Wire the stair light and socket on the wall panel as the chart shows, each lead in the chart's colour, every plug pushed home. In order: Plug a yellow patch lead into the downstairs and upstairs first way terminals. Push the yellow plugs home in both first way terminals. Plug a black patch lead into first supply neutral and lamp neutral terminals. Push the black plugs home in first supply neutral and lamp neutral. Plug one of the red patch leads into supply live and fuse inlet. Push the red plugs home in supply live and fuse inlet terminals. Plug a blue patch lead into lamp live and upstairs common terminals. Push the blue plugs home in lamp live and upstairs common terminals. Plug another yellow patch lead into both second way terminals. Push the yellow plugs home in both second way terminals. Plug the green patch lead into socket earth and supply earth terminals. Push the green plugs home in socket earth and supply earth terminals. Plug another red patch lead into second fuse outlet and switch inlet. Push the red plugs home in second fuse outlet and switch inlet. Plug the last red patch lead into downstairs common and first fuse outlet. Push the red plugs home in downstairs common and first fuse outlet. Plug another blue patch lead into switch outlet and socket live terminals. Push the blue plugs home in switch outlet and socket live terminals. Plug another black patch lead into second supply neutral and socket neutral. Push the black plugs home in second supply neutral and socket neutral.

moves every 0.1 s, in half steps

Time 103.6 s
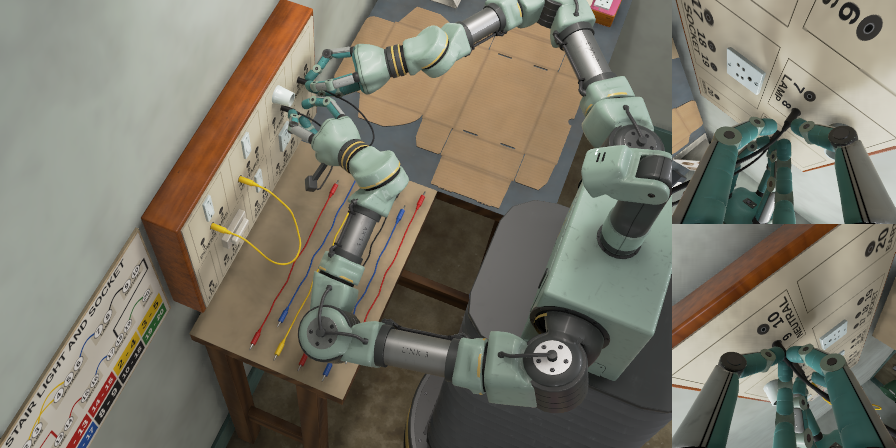C560 R485826512404527491520542412004t500492644i509507646m492507645e602810550 L480826493441527576422457454019t500518647i515491646m485491647e494837387

Rt500513493i479486485m520487486
Rt500513492i478485484m520486485
Rt500513492
hold
Rt500513492i477484483m521485484
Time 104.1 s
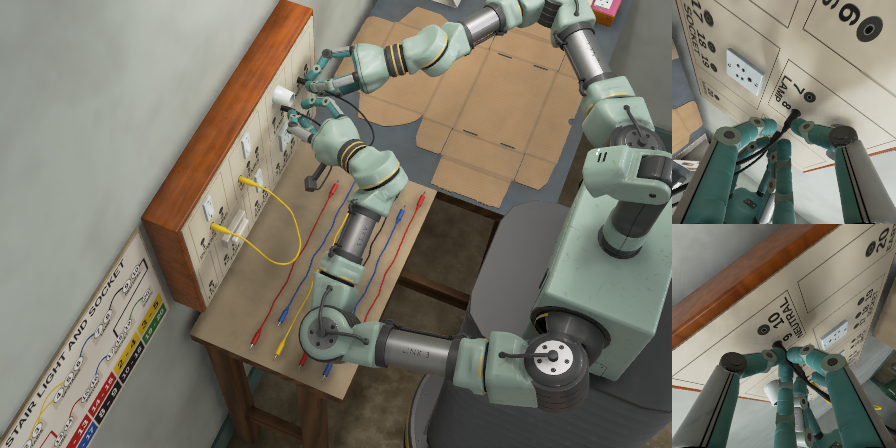C560 R485826512404527491520542412004t500493643i508508645m492508645e602809550 L480826493440527576422457454019t500518647i515491646m485491647e494837387

R482498508t500507496i488491492m512492493
R485498505t500499500i499500500m501500500
R491500501t500498500i501500500m499500500
R497500497t500497500i502500500m498500500
R503500493t500496500i501500499m498500499
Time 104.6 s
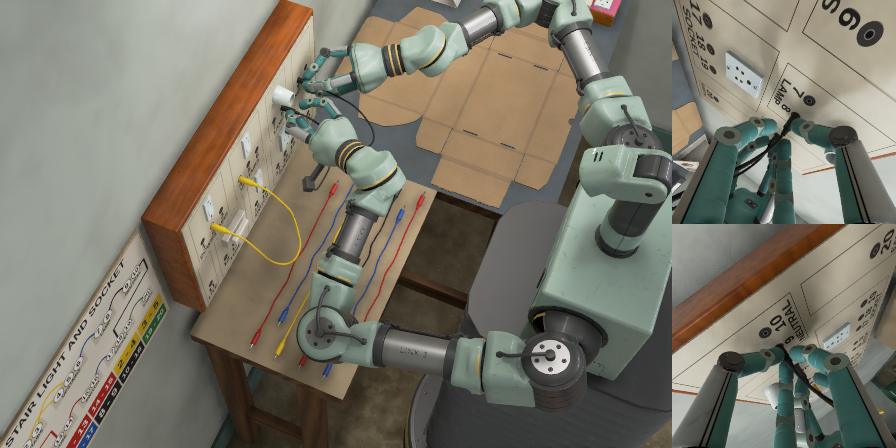C560 R483826513404527492519542412010t500491643i511509646m489509646e602810550 L479827493440527576422458454019t500518647i515491646m485491647e494837387

R513496490
hold
R512496492
R512496492m501500500
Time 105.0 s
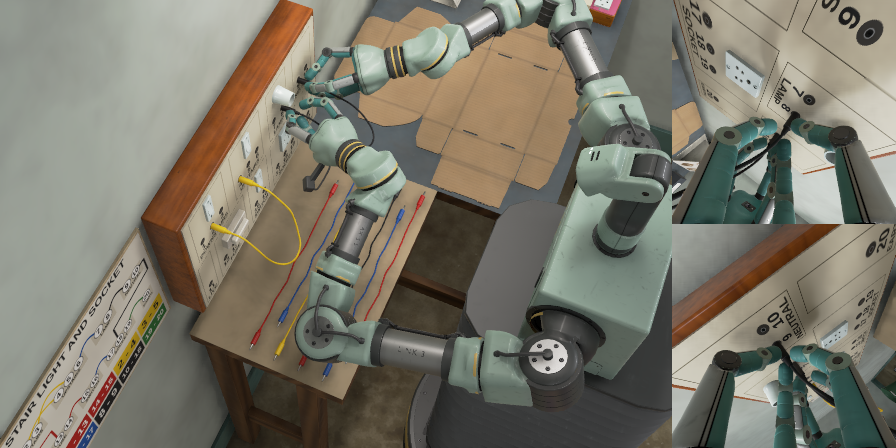C560 R485826512404527492519543412013t500488643i512510645m488510645e603810551 L479826493440527576422458454019t500518647i515491646m485491647e494837387

R515498489t500497502i502500501m499500501
R515498489t500496502i503500501m498499501
R512498492t500496502i503499501m497499501
Rt500497501
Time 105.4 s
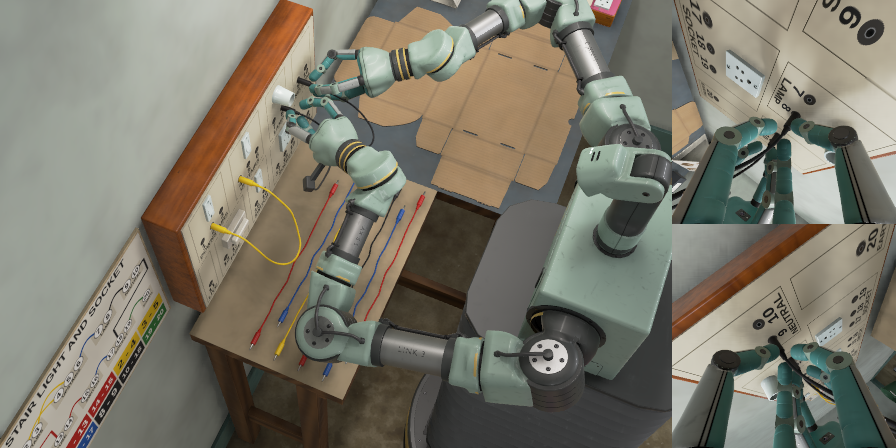C560 R487826511404527492519543412017t500485645i514510646m486509646e604810551 L479827493441527576422458454019t500518647i515491646m485491647e494837387

Rt500498501m498500501
Ri501500500
R501496496t500499501
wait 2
Rt500505500i496497500m504498500
hold
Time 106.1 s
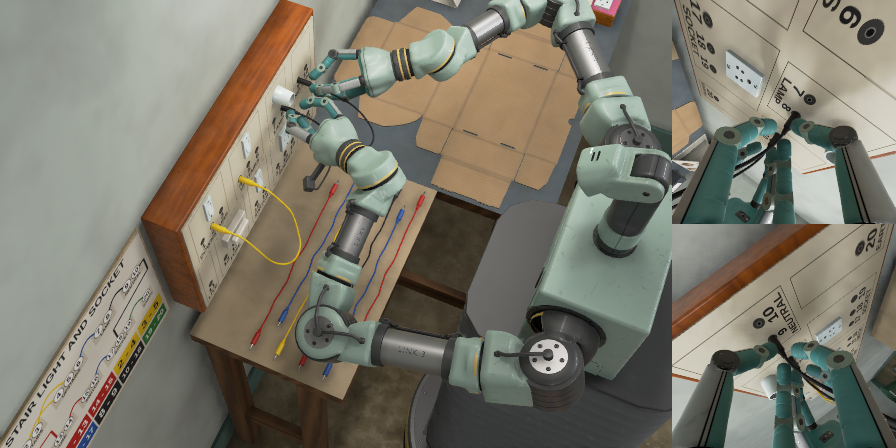C560 R487826511404527492519543412018t500483647i515509647m485509647e605810551 L479827493441527576422458454019t500518647i515491646m485491647e494837387

Rt500505500m504497500
Rt500504500i496498500m504497500
Rt500506497i493496496m507496496
Rt500513493i484491490m516491490
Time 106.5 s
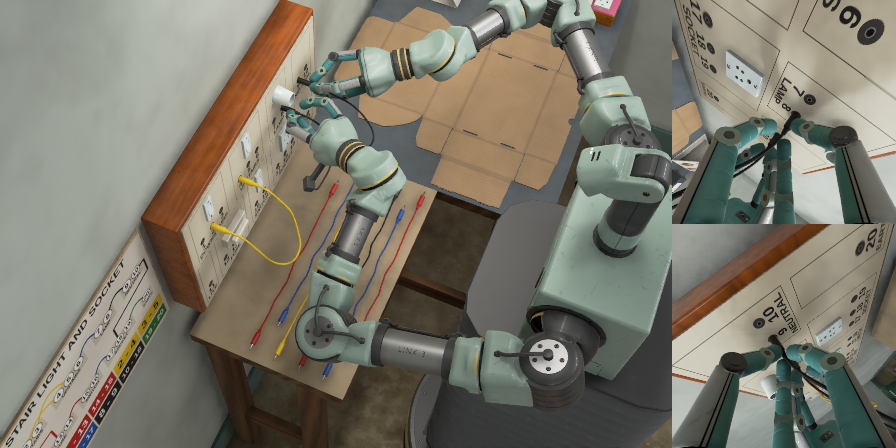C560 R487826511404527492519543412005t500490646i509505646m491505646e605810551 L479827493441527576422458454019t500518647i515491646m485491647e494837387

Rt500513493i484491490m516491490
Rt500506498i491495496m508496496
Rt500503499i495498498m504498498
hold
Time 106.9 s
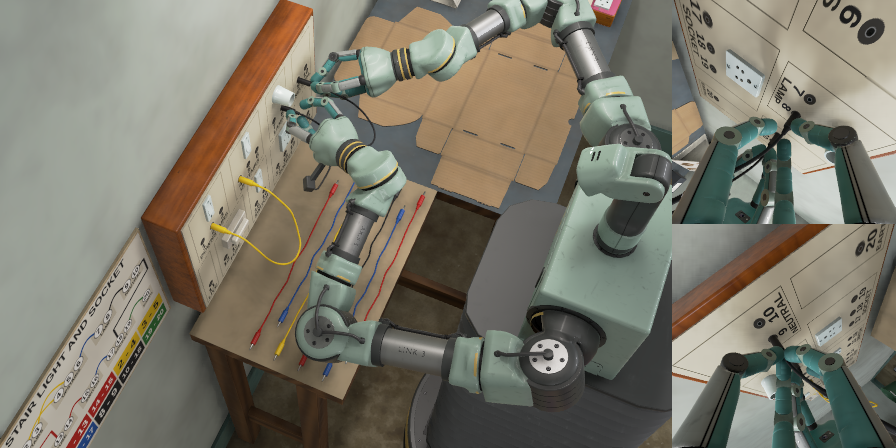C560 R488826511404527492519543412002t500491646i508504646m492504645e605810551 L479827493441527576422458454019t500518647i515491646m485491647e494837387

Ri495497497
hold
R499498497
R496498500
R490498503
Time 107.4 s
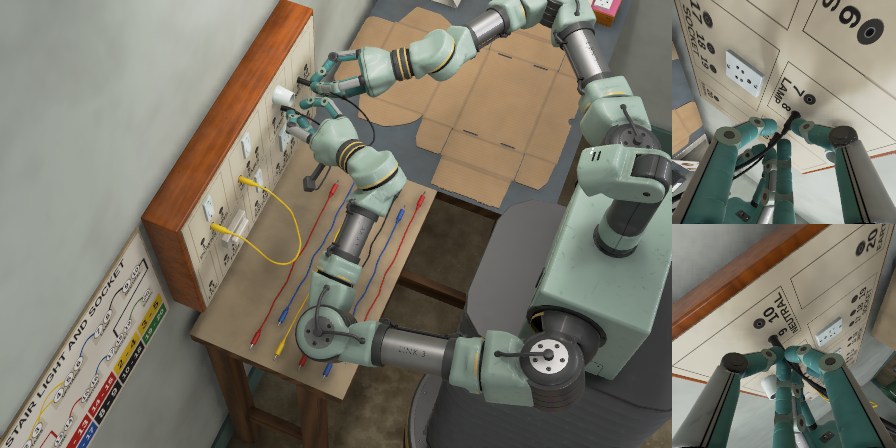C560 R487826511404527492519543412002t500492645i508505646m492505645e605810551 L479826493440527576422458454019t500518647i515491646m485491647e494837387

R485498505
R479498509t500503499m505497497
R474498511t500503499i493495497m507496497
R472500511t500503499i492494495m508494496
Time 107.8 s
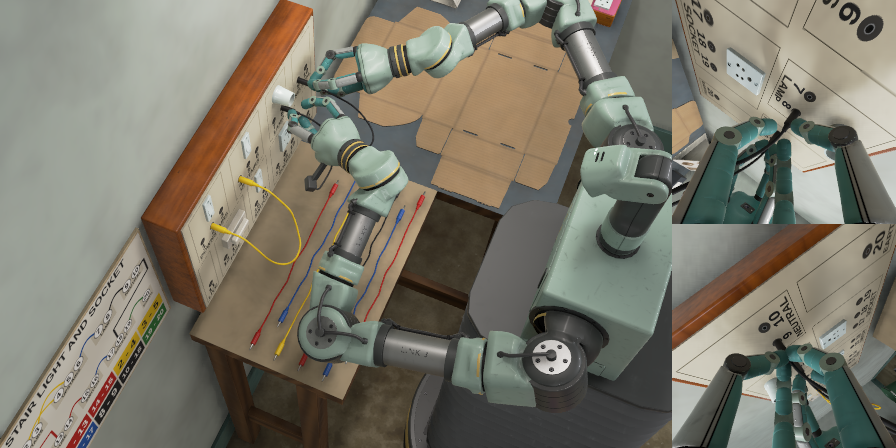C560 R486826513404526492519542411000t500499641i509505646m491505645e604810551 L480826493441527576422457454019t500518647i515491646m485491647e494837387

R474502505i490494495m509495495
R477502504t500495503i494497497m506497497
hold
hold
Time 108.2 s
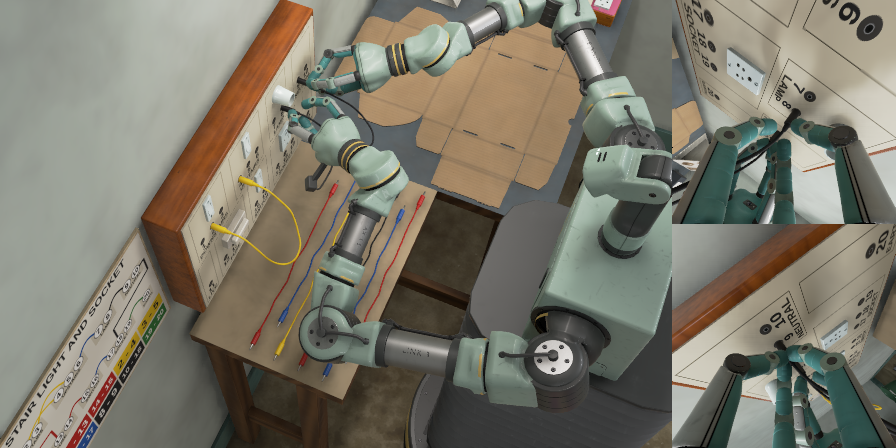C560 R485826513404527491520542412000t500497642i509505645m492505645e603810550 L480826493440527576422457454019t500518647i515491646m485491647e494837387

Rt500497502 L496500499
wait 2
R482502502i497498499m503498499 Lt500508500i507496500m493496500
R485502500t500500499i500500501m501500500 L500498496
R490502498t500499499i501501500m499501500 L499498491i506497500
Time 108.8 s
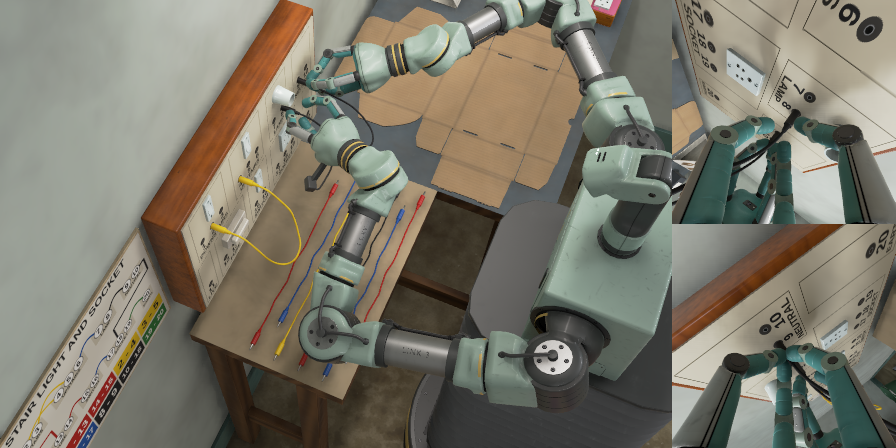C560 R485826513404527491520542412002t500495643i510505645m491505644e603810550 L480826493440527576422457454030t500524647i519488646m480489647e494837387

R496502494t500497500i502502500m498501500 L500494485
R502500490t500496501i502502500m497502501 L501490477
R513498488t500489502i506505500m494505501 L507482471
R525494491t500481503i512508501m488509501 L518468466
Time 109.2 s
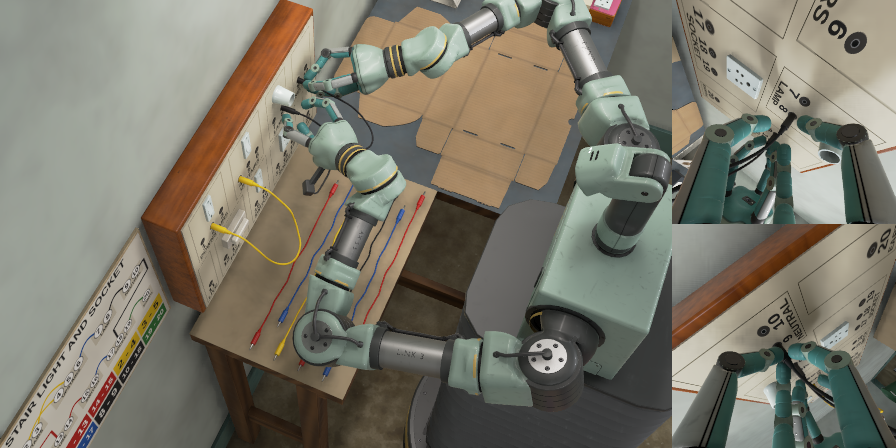C560 R484826512404527492519542411012t500489644i514507645m487508645e603810551 L479825490441527576422458454035t500526647i522487647m478487647e493837384

R531490497t500480502i509506501m489507501 L526460467
R535484503t500490502i505503501m494503501 L528456472
R536478506t500499500 L526460478
R542468502501502498500t500502500 L520472482
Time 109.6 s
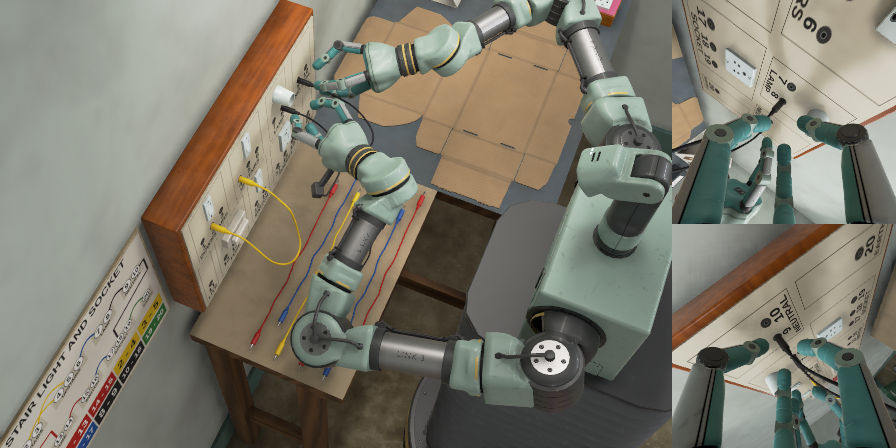C560 R490824513404526492519543412038t500472647i522513647m477513647e608809552 L484819485441527576422458454035t500526647i522487647m478487647e492833383

R549458496501504496500 L518484481498496499500
R562458494501510492500 L524492471493490495500
R574464497503516486500 L539496455488484491500
R585478501504522480500 L555500438483478489500
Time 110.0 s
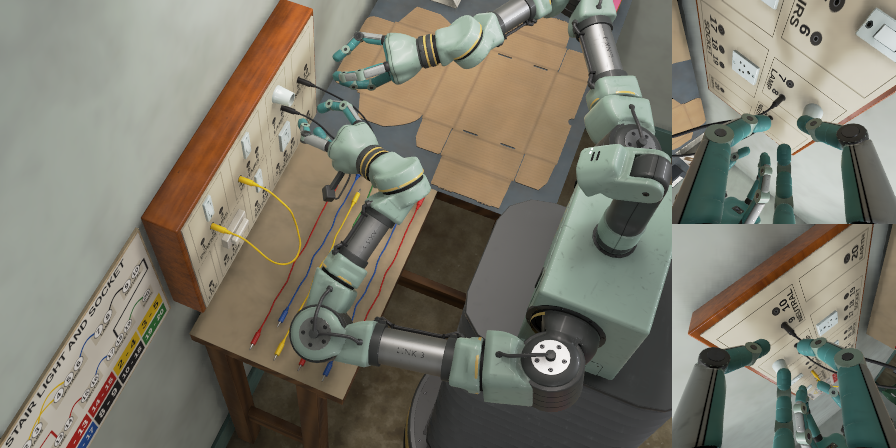C560 R501818513405531498516543411037t500474646i522513647m477513647e616804552 L488817480438531572423458451035t500526647i522487647m478487647e492829385

R589490503504526474500e535454494 L562508423479472488500
R584504505502528467500e517464494 L559522416475470486500e496400509
R575514506501526464500e511454489 L548536416475468486500e498354488
R563524503500524461500 L528554417474466485500e504348480
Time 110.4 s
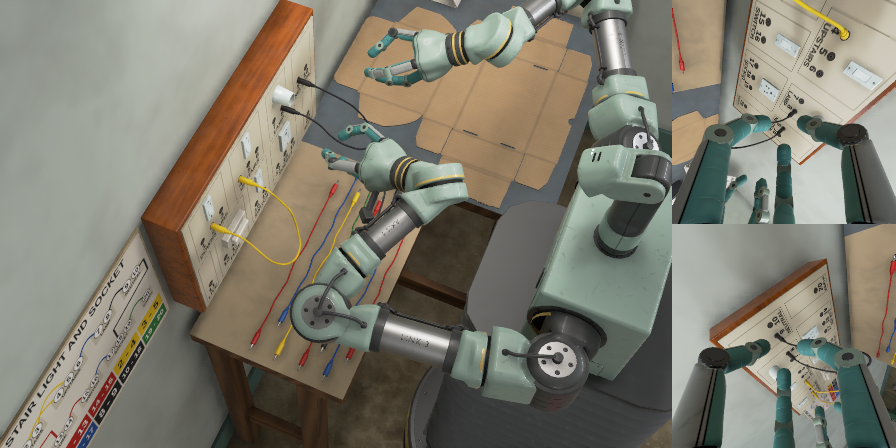C560 R517819515413547513509542410037t500474646i522513647m477513647e622797551 L499821466430545556429457445035t500526647i522487647m478487647e492813387

R554534504498524461500 L513570417474464483500e515360482
R544548502500524461500 L502580423474466483500
R536560501502526462500 L495586429474466483500
R526574499504526463500 L491590436474466483500
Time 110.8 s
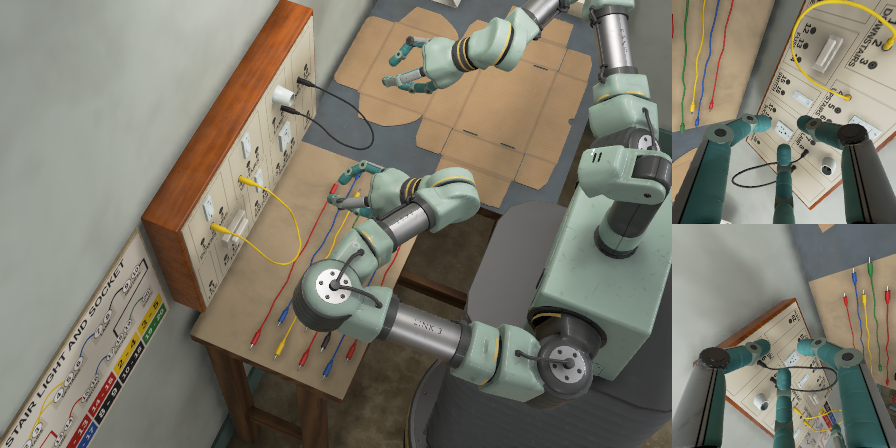C560 R526828516429566525505540408037t500474646i522513647m477513647e619790549 L500836452425558532437454437035t500526647i522487647m478487647e494793385

R520582497505528465500 L487592441474466483500
R514594497510530469500 L483592444474468483500e499524514
R510602495513532473500 L483594446474468483500e490540509
R507610494517534479500 L480596447476468484500
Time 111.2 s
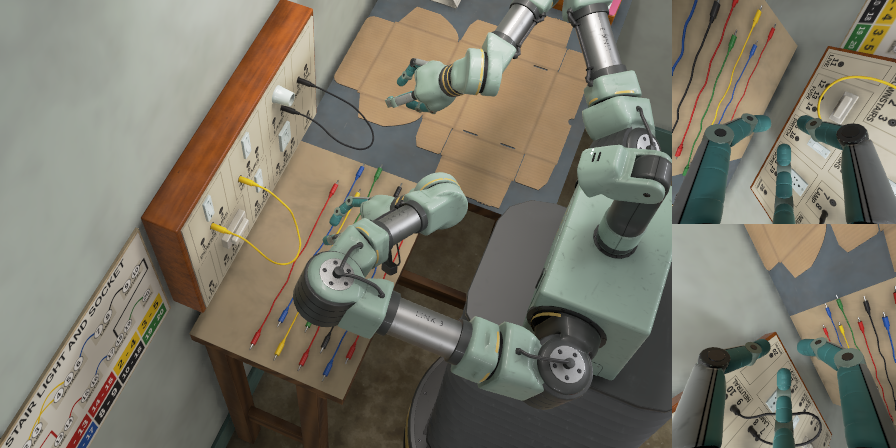C560 R529845517450577540496544410037t500474646i522513647m477513647e603785545 L497853441428569506446449433035t500526647i522487647m478487647e495794387

R503612493518536481500 L476594447476468484500
R500614494519536484500 L475594449476468484500
R495612496517536485500 L473594449475468486500e489568500
R492610499514536482500 L470594450475468486500
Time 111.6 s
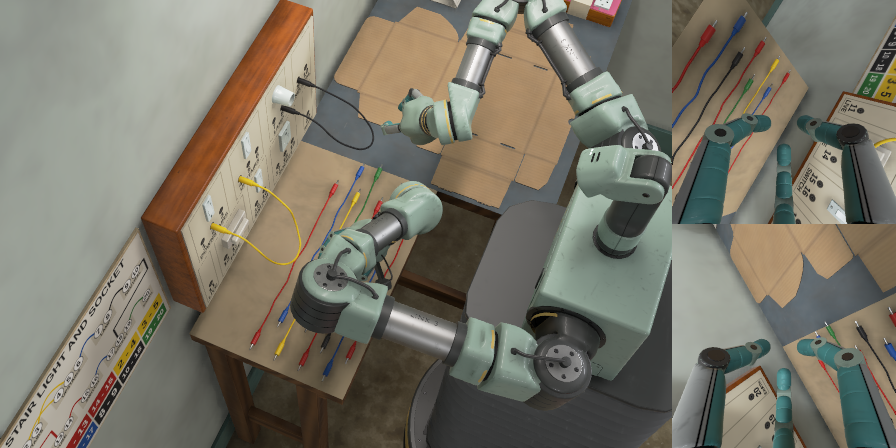C560 R530866517469576558483555418037t500474646i522513647m477513647e579787536 L492871431436575481455444431035t500526647i522487647m478487647e493803388

R488604502511536478500e399568452 L466594450475468486500
R483600504508534475500e415582458 L458590453476468484500
R477596508505534472500e427592461 L451588455476468484500
R466588517505534472500 L440580461478468485500
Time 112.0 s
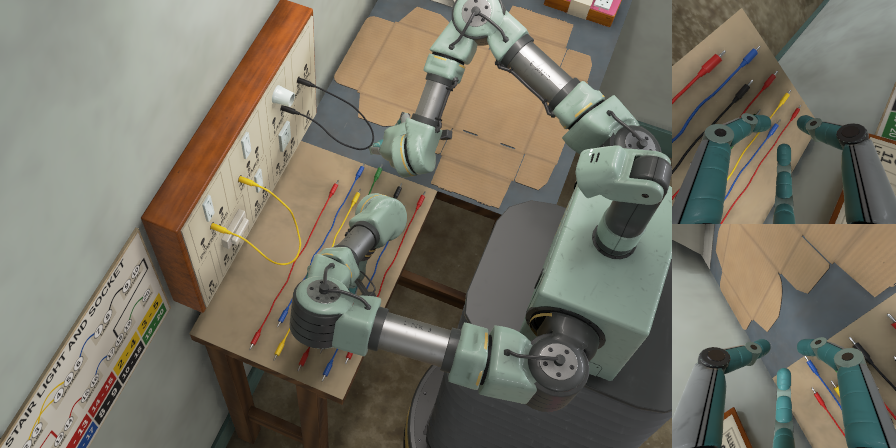C560 R527886519495575566475563427037t500474646i522513647m477513647e562800527 L485889422450575457463437432035t500526647i522487647m478487647e492817387

R452576524505532472500 L428570465477470487500
R437562533504530474500 L413556475479472488500
R429546539505526476500 L406544482481476488500
R431528539504520484500 L411528491486482492500e519568529
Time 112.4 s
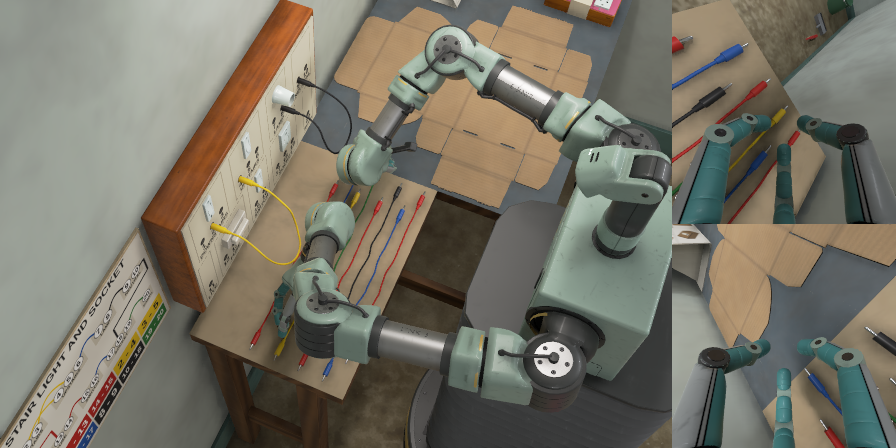C560 R517898524521571567473570434037t500474646i522513647m477513647e551814517 L470901417467572439470430435035t500526647i522487647m478487647e493829389

R441516535502514490500 L425516494491488496500
R462506526 L451504498496494499500
R482500514501502498500 L475498499
R494496504
